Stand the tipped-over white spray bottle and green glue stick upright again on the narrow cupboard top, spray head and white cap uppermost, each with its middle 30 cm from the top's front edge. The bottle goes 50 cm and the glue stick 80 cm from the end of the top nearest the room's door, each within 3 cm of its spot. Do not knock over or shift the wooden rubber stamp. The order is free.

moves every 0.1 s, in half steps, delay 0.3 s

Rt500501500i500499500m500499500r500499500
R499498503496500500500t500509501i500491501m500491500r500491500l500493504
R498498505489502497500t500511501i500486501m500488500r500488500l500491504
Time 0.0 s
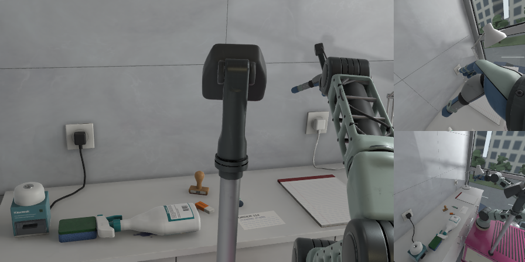C519 R574562512449544574582499557081t513490603i518589604m503590605r489590602l476588586e567585366

R496498514481502494500t500515501i500486501m500488500r500488500l501491504
R493500524474502494500t500513500i500488500m500488500r500488500l501491503
R490508537470504491500t500502500i500501500m500499500r500494500
R488518550468504490500t500512500i500494500m500496500r500493500l500493501
R485528560465504489500t500504500i500497500m500496500r500497500l500495500
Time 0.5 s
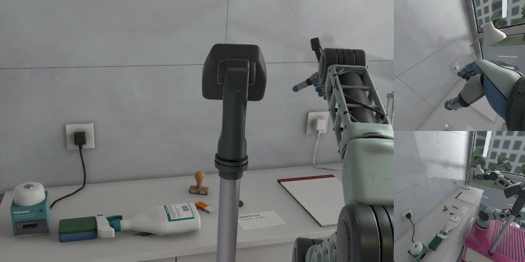C519 R573563515452556567583504556056t513505605i518572606m503575605r490575602l477577591e565579372

R482540568465504489500i500497500m500495500r500497500
R477552571467504488500m500498500
R472562571467502488500t501514498i500493499m500497499r500499500
R468570567467504488500t500500499i500500499m500499500
R463576558468504487500t500508499i500495500m500496500
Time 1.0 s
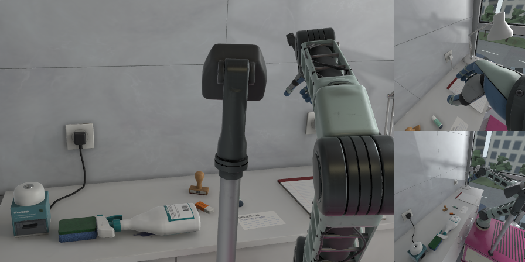C519 R569573531461579547586512550046t513511605i518569606m503570605r490569602l477570591e559561393

R458578549468504487500t499493500i500502500m500499500
R455580540468504487500t500495501i500501500
R452584530467504486500
R450586522469504485500
R450584513469506485500t500499500
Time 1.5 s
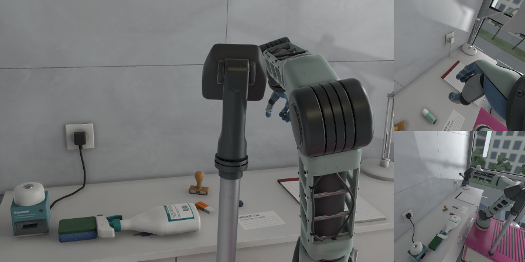C519 R559594546473594521589516542040t513514604i518566605m503567605r490569602l477570591e556549418

R452584508468506483500
R453586505468506483500
R455586501469506485500
R462580497471506484500
R470570498474506485500e593504675
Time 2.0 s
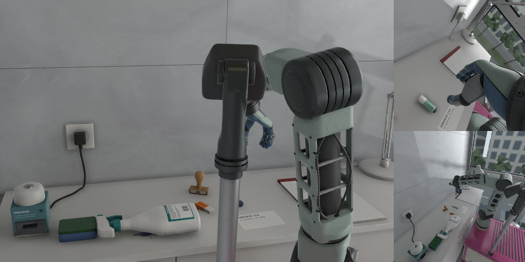C519 R546619548489599493594512532044t513511605i518567605m503568605r490569602l477570591e562541446

R472564499475506486500e567522668
R476566497474506485500
R482562496476506485500
R486554496480506488500
R491542496486504491500
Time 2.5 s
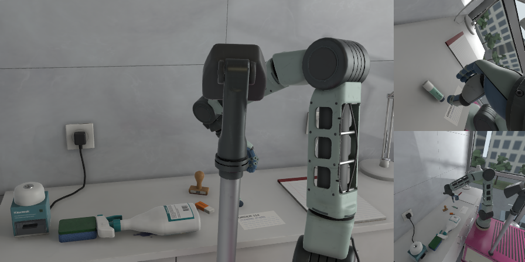C519 R539638547503595468597505525044t513511605i518567605m503568605r490569602l477570591e581544491

R496526497493502495500
R499512498496502497500
R500504500
hold
hold
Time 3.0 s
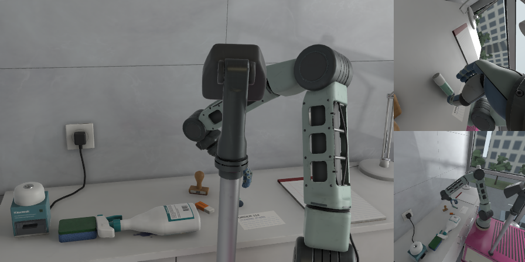C519 R537648547509590457598500521044t513511605i518567605m503568605r490569602l477570591e581551509

hold
hold
R500496496
hold
R501496497e505502504
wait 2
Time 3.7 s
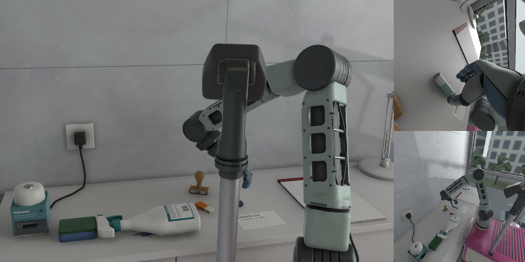C519 R537648547509590457598500521044t513511605i518567605m503568605r490569602l477570591e581551509

R502514495500496500500
R503530494499494498500
R502534495499494498500
R501530497500496500500
R501524497
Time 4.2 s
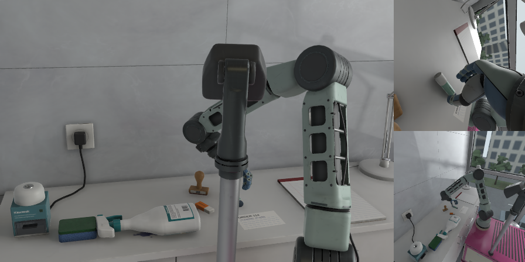C519 R537651546510590457597500523044t513511605i518567605m503568605r490569602l477570591e581552511

R501514497
R501506497
hold
R499498498
hold
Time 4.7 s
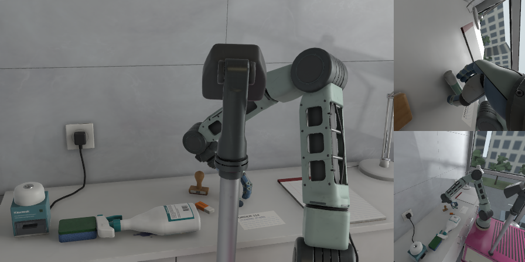C519 R537657546511590457597500525044t513511605i518567605m503568605r490569602l477570591e581554515

Rt500504500i500496500m500496500r500496500l500495500
Rt500512500i500488500m500488500r500488500l500487500
R501500497t500512500r500488500l500487500
Rt500511500i500488500m500488500r500487500l500489500
Rt500504499i500497500m500499500r500494500l500496500
R499500498t501515495i500491498m500496499r500496500l500497500
Rt503528487i500484494m500493496r500497500l500497500
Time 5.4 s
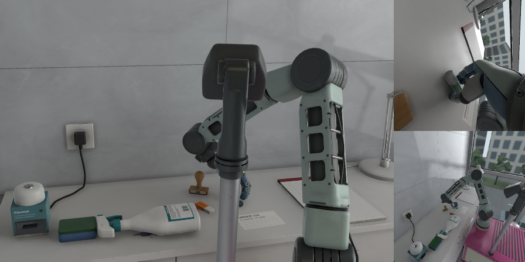C519 R537657546511590457597500525024t513521605i517558605m503557605r490557602l477557592e581554515

Rt504534482i499479491m500489495
Rt504530484
Rt503527487i500480492m501489496r500499500
Rt502519492i503483494m501492497
Rt501518493m501493498
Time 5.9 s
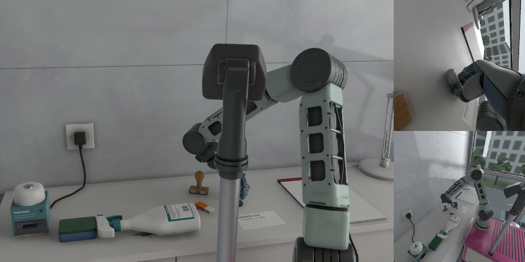C519 R537657546511590457597500525013t513529603i516555605m503555604r490551603l477552592e581554515

Rt502521491m501492497
R499498498t502524490i499483494m501491497
R500482500t502526489i499481494m501489497r500498500l500498500e507496492
R502462499501498502500t502522491i499483494m500490497e509486475
R505452502505492509500t501515495i498487496m500492497
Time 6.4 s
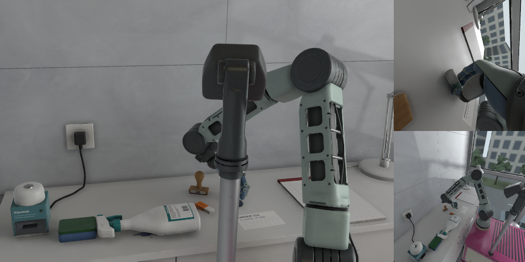C519 R537657546511590457597500525014t513528603i518555605m504554605r490550603l477552592e581554515

R507452505508486516500t501514495i498490496
R512452514511480521500t501512496i498490497m500494498r500497499
R517452523513476525500t501512496i499491497m500495498
R520452528514476526500i499492498r500498499
R521456532513476525500r500499499
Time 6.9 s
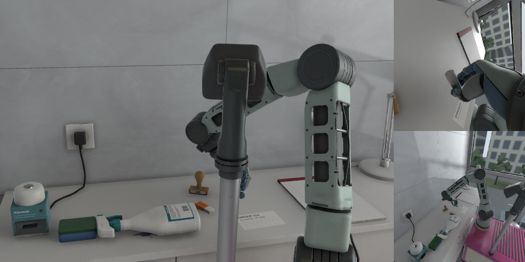C519 R538647547507592461595507532014t512527604i518554605m504554605r489549603l477550592e584547499

R522460533513476525500t501513496i500491497
R523462535514474526500i500490497
R522462533512474527500t501515495m500495498
R520464530511474526500t502517494i500489497m500494498r501498499
R520464528513474525500t502515495i500490497m500495498
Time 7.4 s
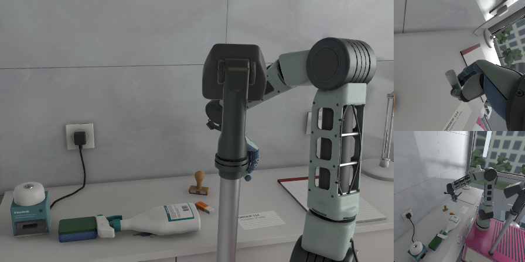C519 R543637557491596472581524554015t513526604i517554605m504554605r489548602l477550592e577540471

R519466524513474525500t501514496i499491497r500499500
R520468516513474525500t501513496i499491497
R520472512511474526500r500501500
R518476508511476526500r500500501
R518482508513476525500t501512496i500492497
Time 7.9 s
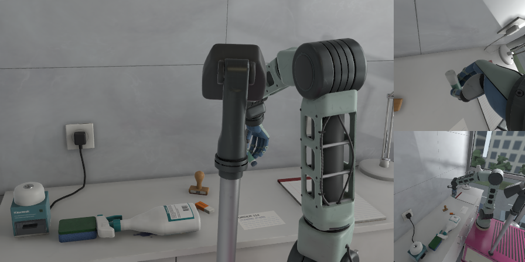C519 R548628565473594478558534575014t513526604i518554605m503553605r490547601l477550592e567540456

R518488504513474525500r500499500
R517494502511474526500
R515500503511476526500t501513496i499491498r500500499
R516508505511476526500t501515495i499491497
R516516505512476527500t501516495i499490497r500499500
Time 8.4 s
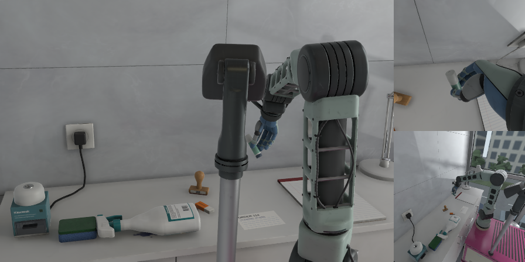C519 R552623568455587480529535589015t513526604i518554605m503553605r490547602l477550592e570540454

R513522507514476526500m500495498r500499500
R511530508514476526500t501515495
R511534508514476526500
R509538509514476526500
R505540509514476526500t501514495
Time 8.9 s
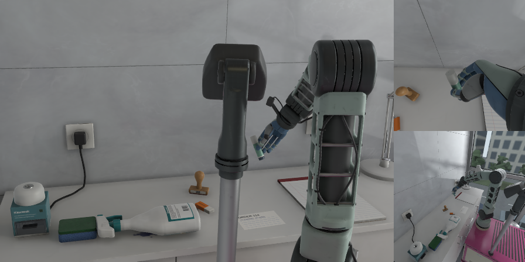C519 R555626570439576478500527596014t513526604i517554605m503553605r489547602l477550592e577539463

R503544510514476526500
R505544509514478526500t501513496
R504540507514480522500i500491497
R501534506512482518500t501514496
R499530503508486516500
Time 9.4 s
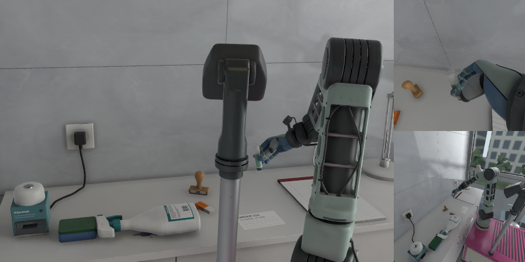C519 R557637573427562473474511596014t513526604i517554605m503553605r489547602l477550592e590542483

R501530502507490512500
R500520500506496508500
R499510498505498504500e519508515
hold
R499500498
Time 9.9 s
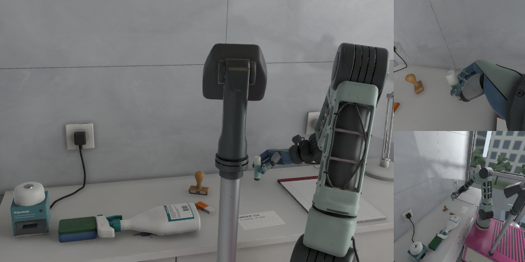C519 R558646574421553468461497592014t513526604i518553605m503553605r489547602l477550592e599547497

Rt501513496m501496499
hold
hold
R500502500498500501500
R500506500496500502500t501512496i499492498
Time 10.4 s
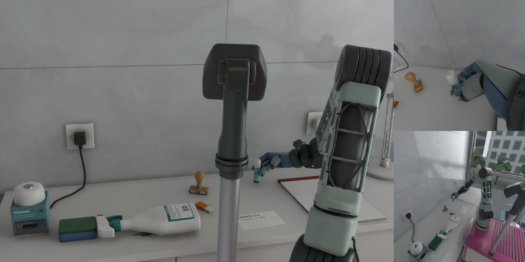C519 R557647574421553469460495592015t513526604i518553605m503553605r489546602l477550592e600548497

R500506500495500503500
R500506500
R502506499499500503500
R501504497
R499504498
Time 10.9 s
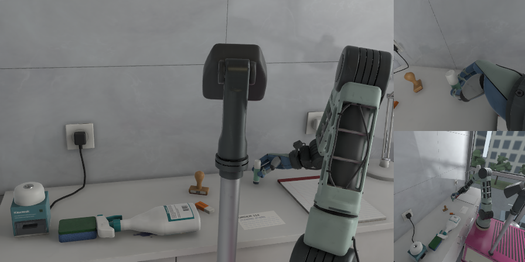C519 R557648575420550467461497592015t513526604i517554606m504553605r489546602l477550592e602549500

R499504498
R499502498
R499496498t500514496i500490497m500495498
hold
hold
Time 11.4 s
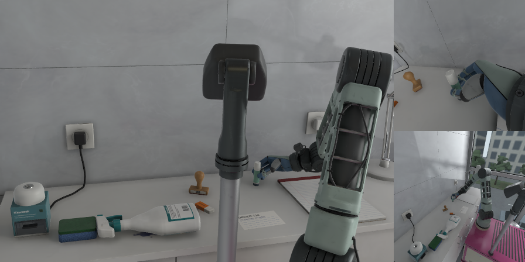C519 R558650575420549467461497592015t513526604i517554606m504553605r490546602l477550592e603550501

hold
hold
hold
Rt501509498i500494499m500497499
Rt500502500i500499500m500499500
Rt500499500i500501500m500501500r500501500l500501500
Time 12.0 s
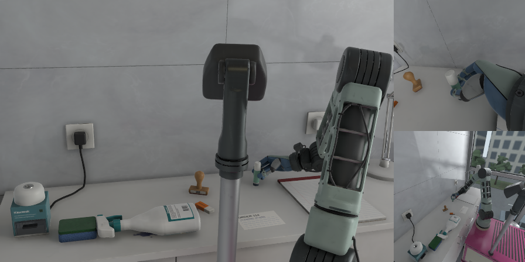C519 R558650575420550467461497592014t513526604i518553606m504553605r489546602l477550592e603550501

Rt500498500i500503500m500503500r500503500l500503500
Rt500497500i500504500m500504500r500505500l500505500
Rt500494500i500506500m500506500r500508500l500508500
Rr500509500l500509500
Rr500510501l500508500
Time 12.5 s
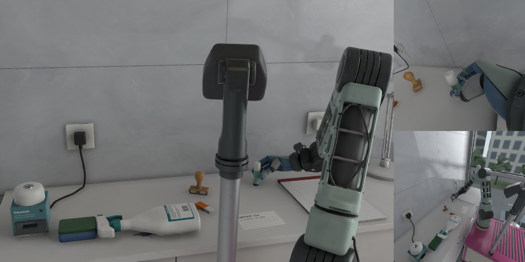C519 R558650575420550467461497592020t513524605i518557606m504556605r489549602l477552592e603550501

hold
hold
hold
hold
hold
